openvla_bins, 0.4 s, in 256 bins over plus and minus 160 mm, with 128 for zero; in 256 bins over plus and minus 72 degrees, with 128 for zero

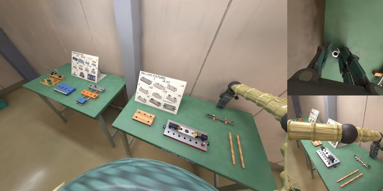R 723 94 1004, 1 71 70, -55 59 -59, 34. Base. Camera 1643, 0 -71 -70

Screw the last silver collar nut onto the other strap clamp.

128 128 128 128 128 128 20 128 128 128
